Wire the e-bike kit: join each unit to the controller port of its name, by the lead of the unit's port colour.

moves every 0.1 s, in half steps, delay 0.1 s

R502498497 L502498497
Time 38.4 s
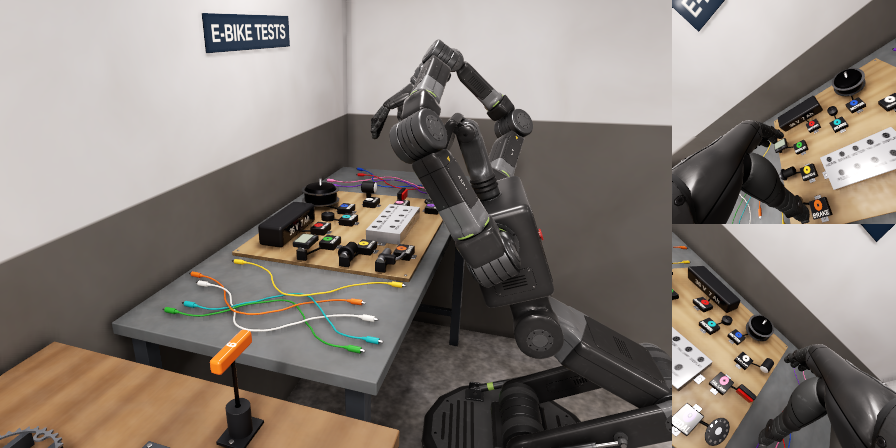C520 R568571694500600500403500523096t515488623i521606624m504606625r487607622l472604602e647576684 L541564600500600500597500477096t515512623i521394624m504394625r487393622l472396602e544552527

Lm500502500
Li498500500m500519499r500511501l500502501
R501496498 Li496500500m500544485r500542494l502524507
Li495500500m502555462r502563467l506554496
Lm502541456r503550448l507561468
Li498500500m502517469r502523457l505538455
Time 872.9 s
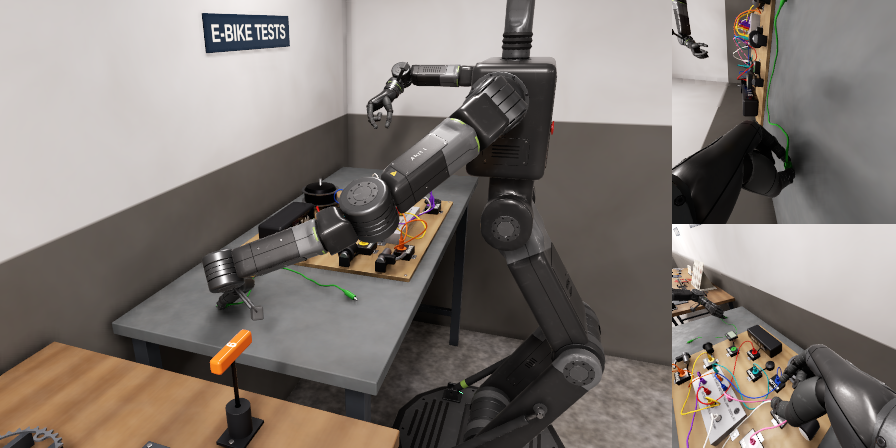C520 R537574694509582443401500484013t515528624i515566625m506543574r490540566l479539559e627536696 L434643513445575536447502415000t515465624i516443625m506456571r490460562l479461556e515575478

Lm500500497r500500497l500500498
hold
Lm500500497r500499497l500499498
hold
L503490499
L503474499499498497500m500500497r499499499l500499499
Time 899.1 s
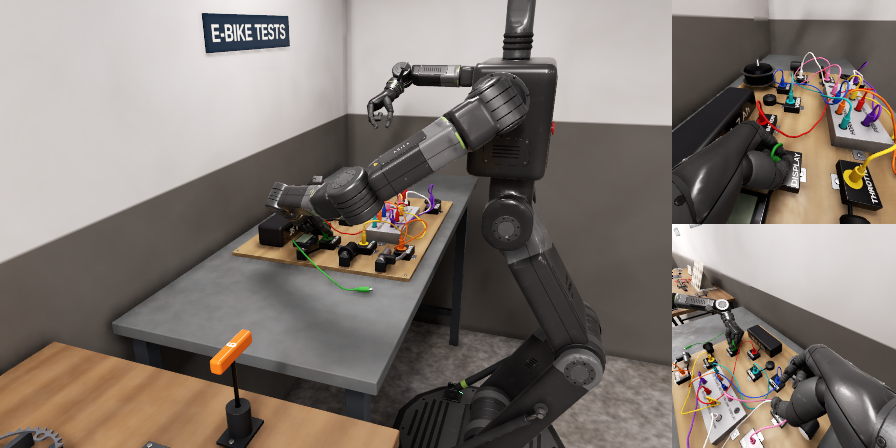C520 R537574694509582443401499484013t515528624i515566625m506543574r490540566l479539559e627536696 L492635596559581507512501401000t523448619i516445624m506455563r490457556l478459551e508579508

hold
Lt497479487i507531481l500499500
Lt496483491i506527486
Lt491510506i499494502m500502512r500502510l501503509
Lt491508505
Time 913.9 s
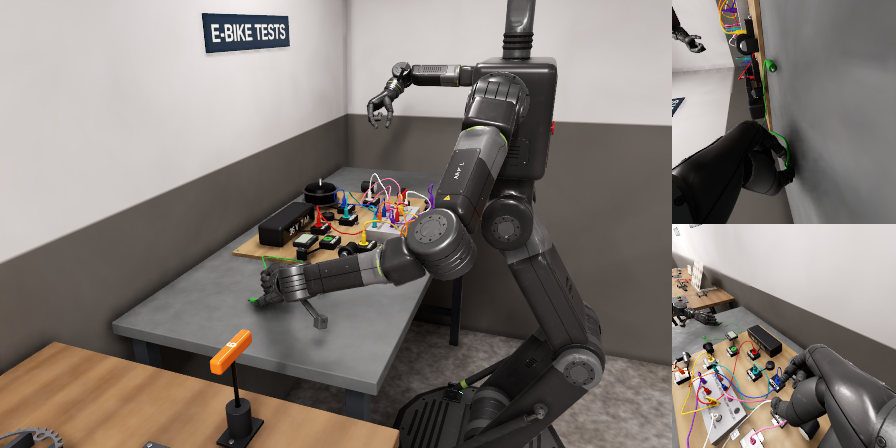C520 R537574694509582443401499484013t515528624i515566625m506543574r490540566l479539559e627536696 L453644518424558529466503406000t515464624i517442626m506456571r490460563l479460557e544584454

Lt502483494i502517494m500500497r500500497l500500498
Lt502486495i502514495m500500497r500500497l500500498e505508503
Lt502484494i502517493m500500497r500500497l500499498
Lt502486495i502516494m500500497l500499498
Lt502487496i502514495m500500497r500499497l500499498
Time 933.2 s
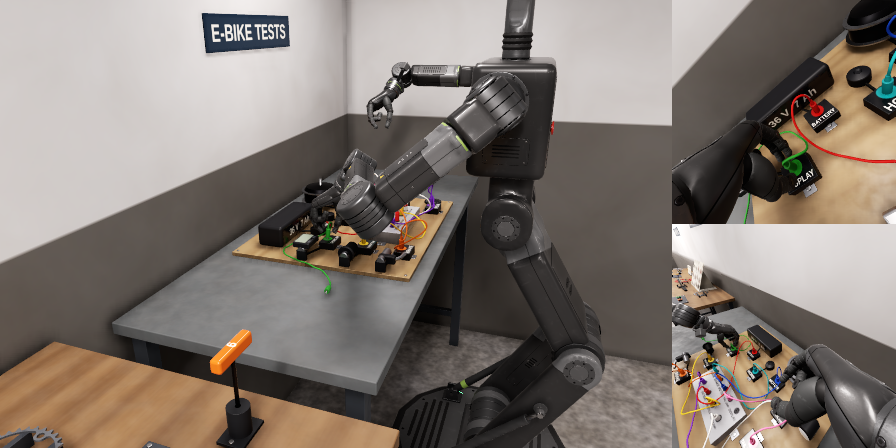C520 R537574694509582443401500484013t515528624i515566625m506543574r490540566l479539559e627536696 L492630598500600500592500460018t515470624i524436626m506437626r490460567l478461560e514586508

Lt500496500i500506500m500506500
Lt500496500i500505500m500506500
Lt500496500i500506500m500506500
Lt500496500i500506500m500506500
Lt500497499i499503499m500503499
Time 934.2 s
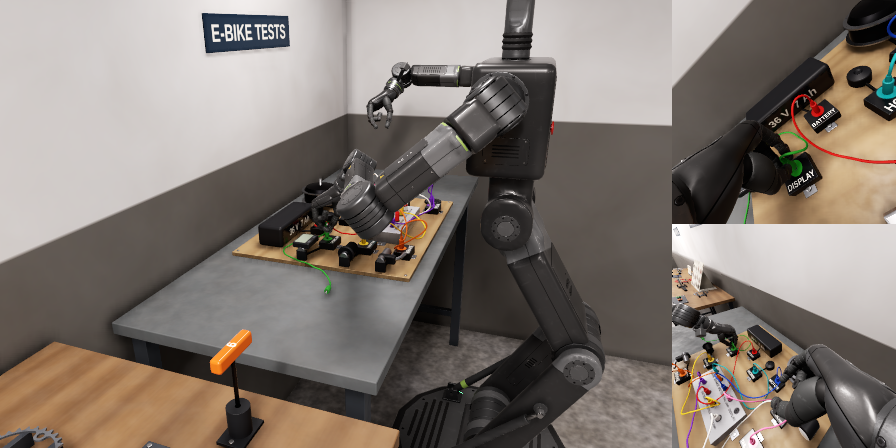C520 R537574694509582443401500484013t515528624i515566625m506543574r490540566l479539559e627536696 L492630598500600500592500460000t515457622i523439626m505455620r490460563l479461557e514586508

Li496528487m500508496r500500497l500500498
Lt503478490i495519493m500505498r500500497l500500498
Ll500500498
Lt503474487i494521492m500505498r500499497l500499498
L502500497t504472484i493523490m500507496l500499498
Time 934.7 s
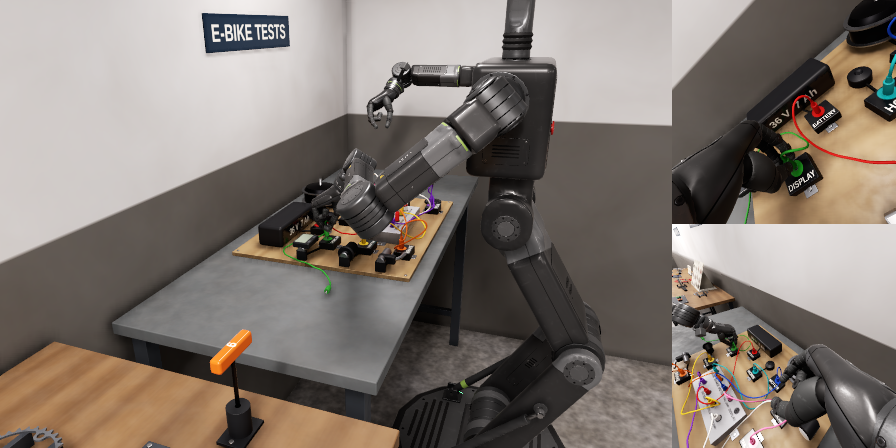C520 R537574694509582443401499484013t515528624i515566625m506543574r490540566l479539559e627536696 L492630598500600500592500460000t517451620i524447625m505457620r490460559l479460553e514586508

Lt504473483i494519491m500509495r500499498l500499498
Lt504475484i494516492r500499498
Lt504484490i495510495l500499499
Lt504484490i495511495r499499499
Li495512494r499498499
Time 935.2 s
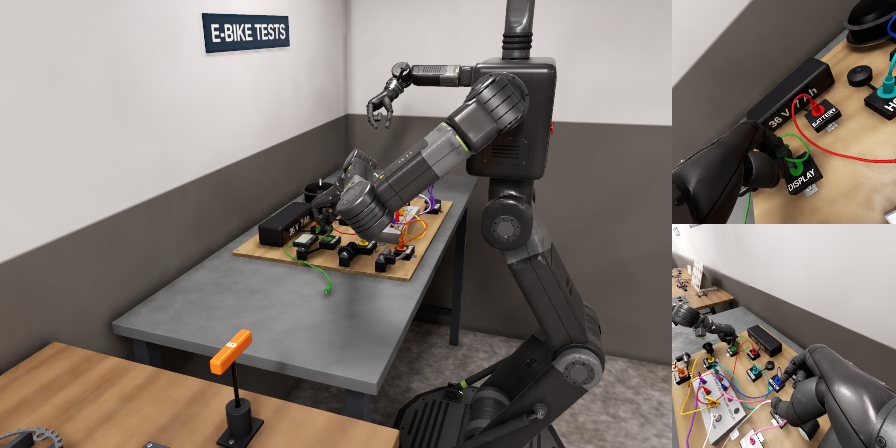C520 R536574694509582443401500484013t515528624i515566625m506543574r490540566l479539559e627536696 L491630598500600500592500460000t516442616i524454623m505461618r490458556l478459551e514586508

Lt504483489
Lm499506497
hold
L499484497e492490502
L496466495502498501500t503487492i495511495m500504498e486484503
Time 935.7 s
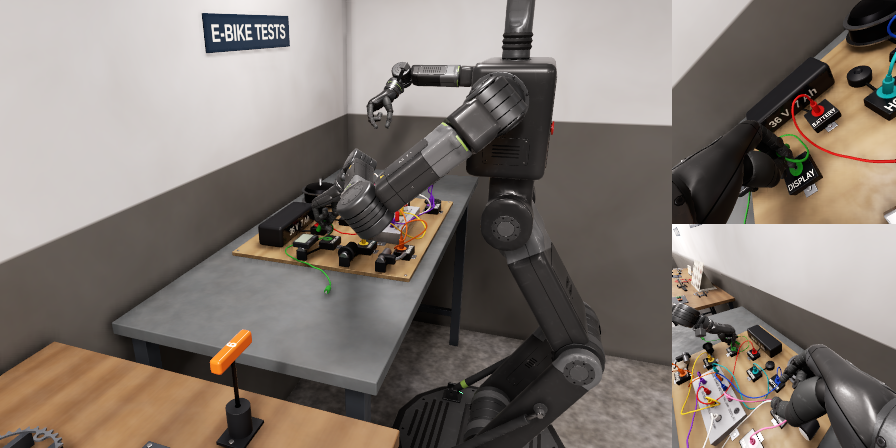C520 R537574694509582443401500484013t515528624i515566625m506543574r490540566l479539559e627536696 L492630598500600500592500460000t516442616i524454623m505461619r490457556l478458551e514586508

L489440491501496503500t502493497i496507497m500501500r500499499l500499499e480474501
L486422484500494500500t501500501i497504499m500497502
L478420467500494500500t501500501
L471434446500492500500
L464456427500492500500
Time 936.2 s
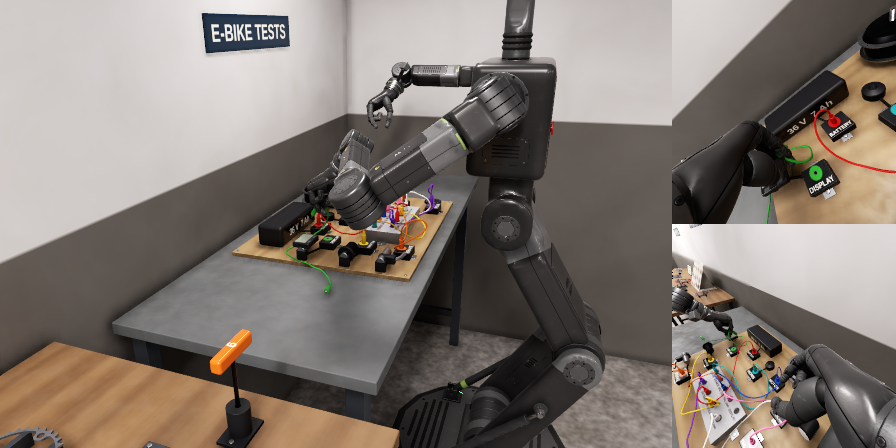C520 R537574694509582443401500484013t515528624i515566625m506543574r490540566l479539559e627536696 L487614592499600500594501465000t515443617i524451625m505460620r490456555l478457550e509579504

L462472418500492500500i497508497r500500501l501501501
L463484414498494499500
L464486412500494500500e505476422
L464488412500494500500m500499501e509474423
L462490411500492500500t502499500e514474423
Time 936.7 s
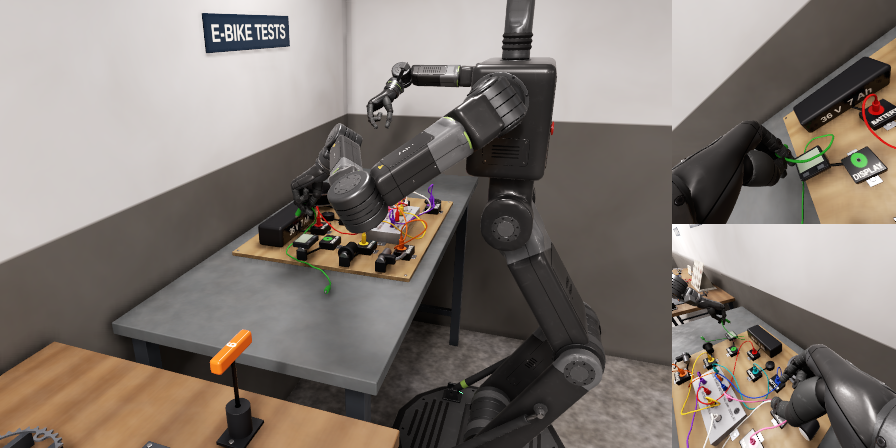C520 R537574694509582443401500484013t515528624i515566625m506543574r490540566l479539559e627536696 L478609572499600500595501470000t515443618i523450625m505460619r490456556l478458551e510574486

L465498411500492500500e519476426
L466504409500492500500
L469510408500492500500
L472516411500492500500
L474524412500492500500
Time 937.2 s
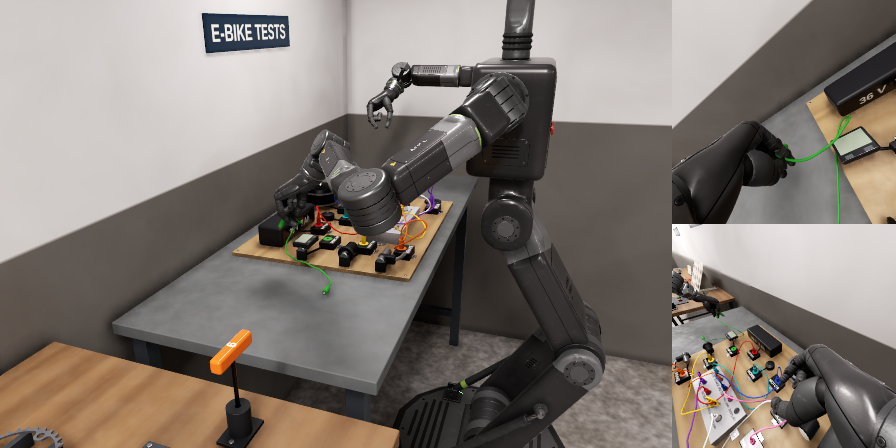C520 R537574694509582443401500484013t515528624i515566625m506543574r490540566l479539559e627536696 L470611551499600500597501476000t515443618i523450625m505460620r490456556l478458551e516569469

L474530412500492500500
L475534413500492500500
L477538414500492500500
L481544419500492500500
L483552423500490500500
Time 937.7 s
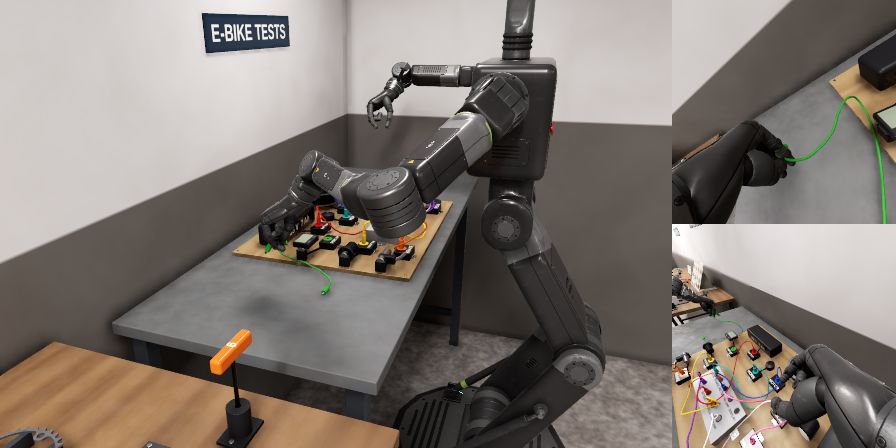C520 R537574694509582443401499484013t515528624i515566625m506543574r490540566l479539559e627536696 L464619531500600500599500483000t515443618i523450625m505460620r490456556l478458551e524565456

L486560429500490500500
L486566436499490502500
L491558451499492502500e514502490
L496544466500494500500e509500494
L497524482500496500500
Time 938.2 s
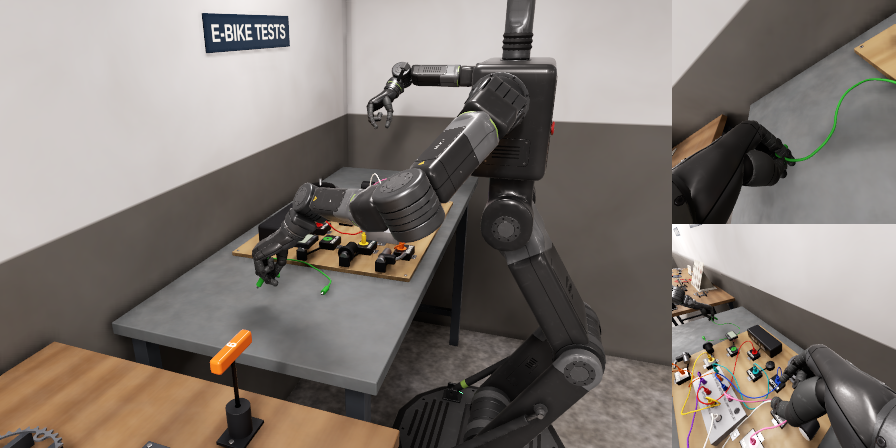C520 R537574693509582443401500484013t515528624i515566625m506543574r490540566l479539559e627536696 L461633517500600499599500490000t515443618i523450625m505460620r490456556l478458551e529565452

hold
hold
hold
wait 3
L502498501
hold
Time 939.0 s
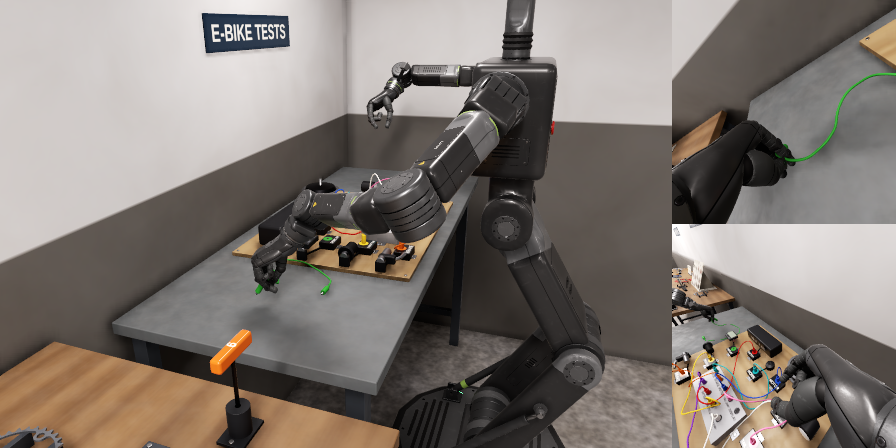C520 R537574694509582443401500484013t515528624i515566625m506543574r490540566l479539559e627536696 L461635517500600499600500491000t515443618i523450625m505460620r490456556l478458551e529565452

hold
L500498500
hold
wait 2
L501506498502498501500
L501512498502494501500
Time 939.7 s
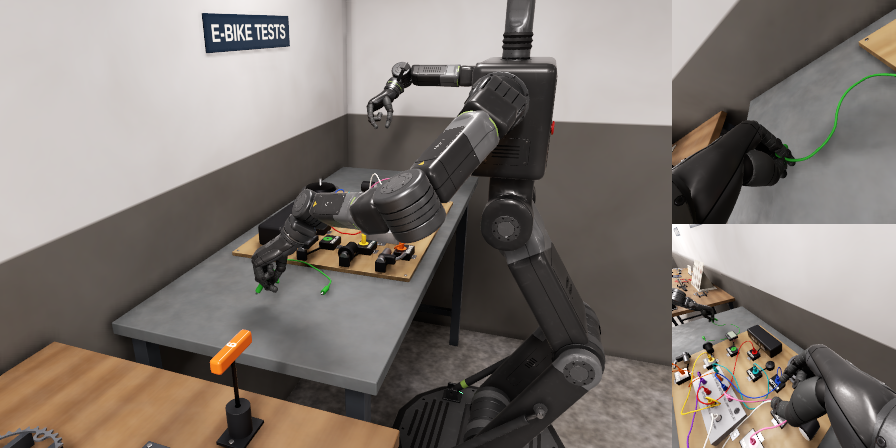C520 R537574694509582443401500484013t515528624i515566625m506543574r490540566l479539559e627536696 L461635517499600500600501491000t515443618i523450625m505460620r490456556l478458551e529565452

L501520498500492500500
L499522497500492500500
L499524497501492498500
L501522498501490498500
L501520498500492500500
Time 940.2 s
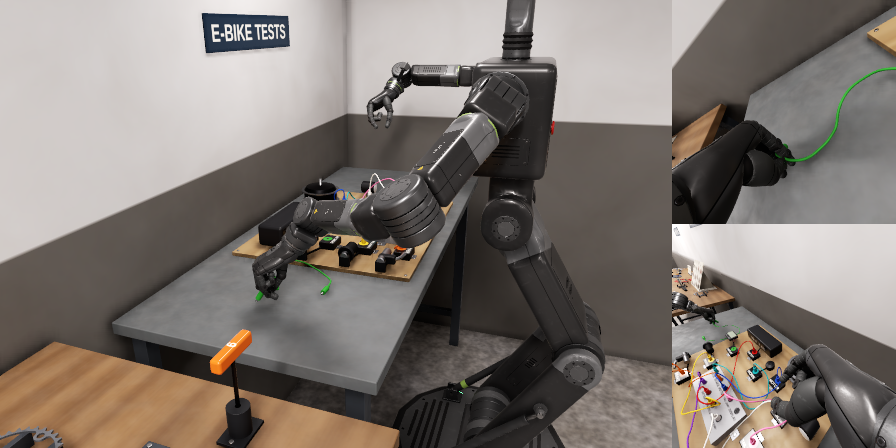C520 R537574694509582443401500484013t515528624i515566625m506543574r490540566l479539559e627536696 L461641517500600500600500498000t515443618i523450625m505460620r490456556l478458551e529569454

L501516498500494500500
hold
L501502498
hold
hold
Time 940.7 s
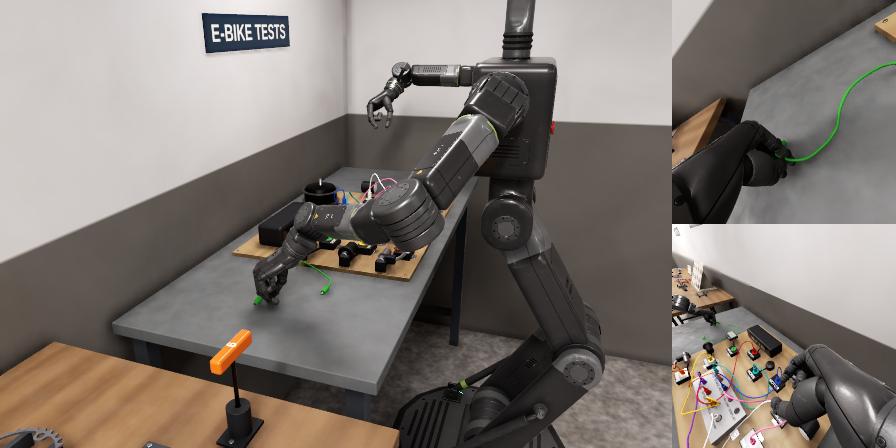C520 R537574694509582443401500484013t515528624i515566625m506543574r490540566l479539559e627536696 L461643517500600500600500501000t515443618i523450625m505460620r490456556l478458551e529570455

hold
Lt502501501i498507497m500498502r500501500
Lt501511504i499500499m501490504r500502503l501502502
Lt500521506i500491500m501482505r500503507l501502506
Lt500525507i501488501m501478506r500502508l500501505
Lt500530508i501487501r500501506l500501503
Lt500527508m501481508r500501503l500500502
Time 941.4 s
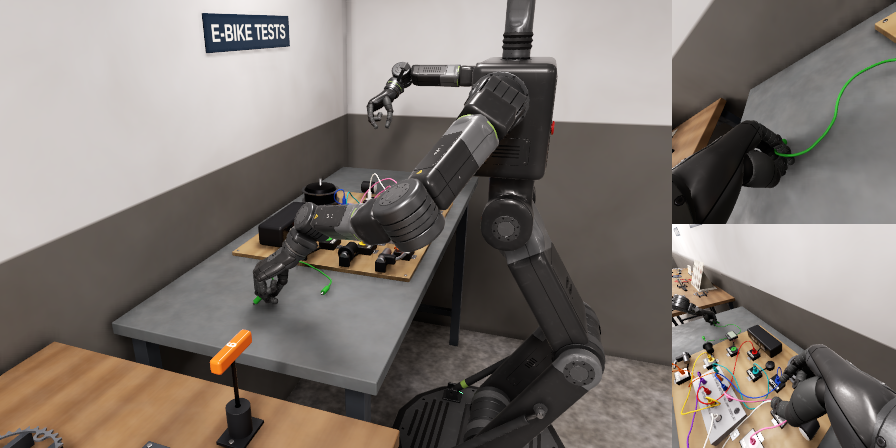C520 R537574694509582443401500484013t515528624i515566625m506543574r490540566l479539559e627536696 L461643517500600500600500501000t516443616i524448623m505457617r490460564l478460556e529570455

Lt499526508i501488502r500500502
Lt499525508i501486503l500500502
Li501485504
Li501483504
Li500483504l501500501
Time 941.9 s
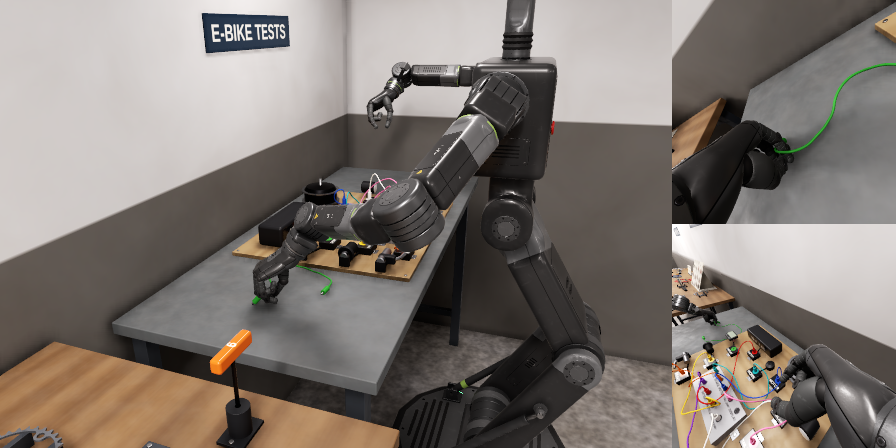C520 R537574694509582443401500484013t515528624i515566625m506543574r490540566l479539559e627536696 L461643517500600500600500501002t516458621i525435626m506446623r490460566l478461559e529570455

Li498493501m501491503
Lt500503501i498499500m501495501
Li499503500
Li499505500
Li499507499
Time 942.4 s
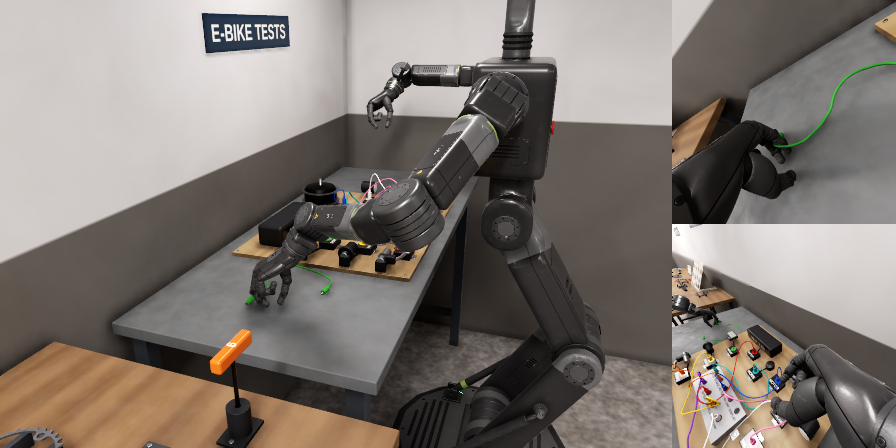C520 R537574694509582443401500484013t515528624i515566625m506543574r490540566l479539559e627536696 L461643517500600500600500501020t515468624i524430627m506437626r490460566l479461559e529570455

Li499507499
Li500507499
L501494498i500506499m500500501
L504484498m500501500
L505474496499506502500i500503499
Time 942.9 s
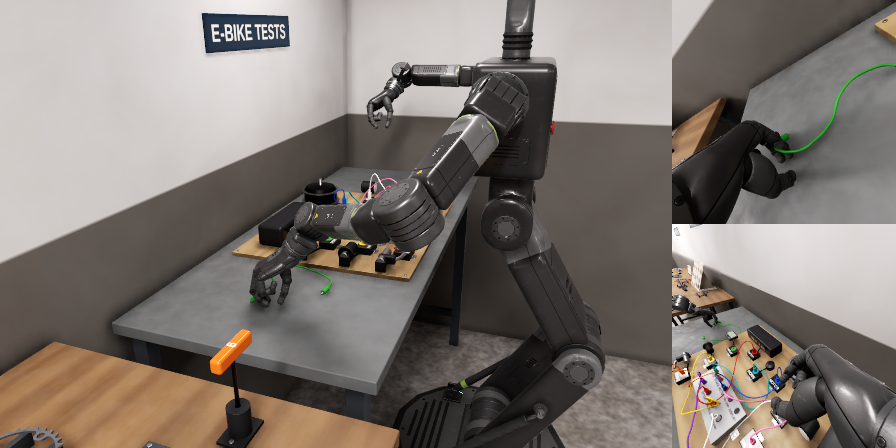C520 R537574694509582443401500484013t515528624i515566625m506543574r490540566l479539559e627536696 L461642516500600500600500501015t515468624i523439625m507436626r490460566l479461559e529570454

L507466497496514502500m500501499
L502464497490528501500i500501500m500501500
L496466500484542502500m500501500
L490472501481552504500i500499500m500501500
L490478501480556506500
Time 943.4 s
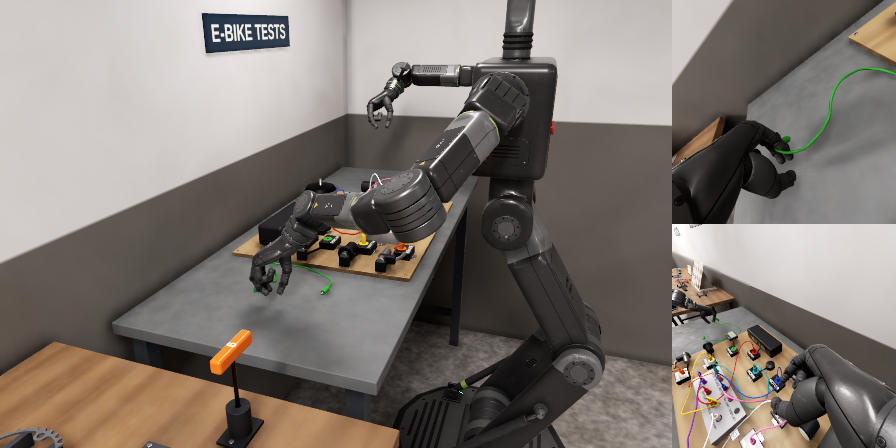C520 R537574694509582443401500484013t515528624i515566625m506543574r490540566l479539559e627536696 L461634516497600491597501475014t515468624i523441625m506438626r490460566l479461559e529564451

L490480501478558508500i500498500
L488482500479558510500
L490482501482556512500
L491484499485550512500m500501499
L494486498488542511500i500499500
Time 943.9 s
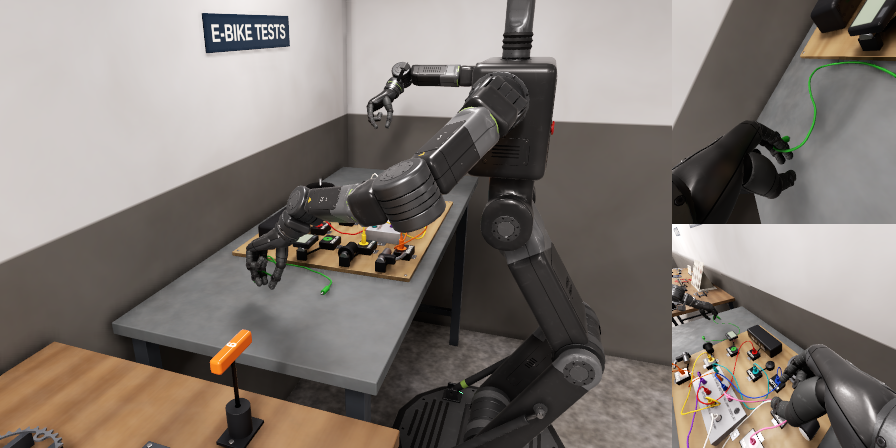C520 R537574694509582443401500484013t515528624i515566625m506543574r490540566l479539559e627536696 L457630516480596479573500432014t515468624i523439625m506438625r490460566l479461559e529559449

L496490500491534511500
L497492498493524507500i501498501
hold
Lm500501500
hold
